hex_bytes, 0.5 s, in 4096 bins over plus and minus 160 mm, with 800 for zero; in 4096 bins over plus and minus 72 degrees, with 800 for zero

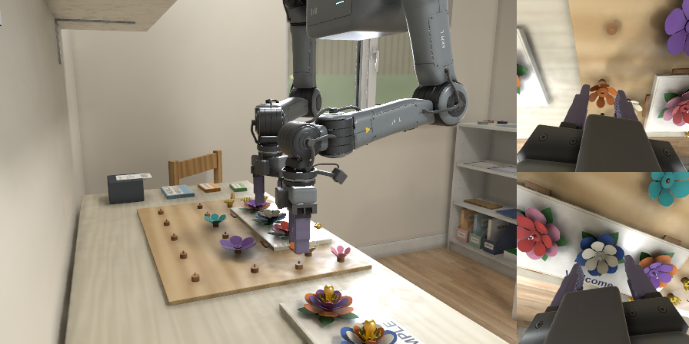R 30 305 1102, 0 100 -1, -77 0 63, 66. L 79 316 829, 0 100 0, -13 0 99, 41. Base. Camera 381, 0 20 98, 100 1 0

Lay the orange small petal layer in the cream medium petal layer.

449B967D980080080099583FC3071C7F680778890A800800800
